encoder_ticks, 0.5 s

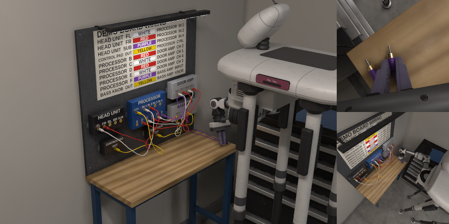R joints 83 80 -103 84 90 -95 -156, 594 -331 18, -33 13 -93, 36 93 1, 11. Torso joints 671. Camera -781 1483 1117, 65 -66 -38, -71 -71 0
2992,2956,875,3003,3069,967,268,11,671

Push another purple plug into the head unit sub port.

2986,3000,929,3163,3142,922,450,0,670
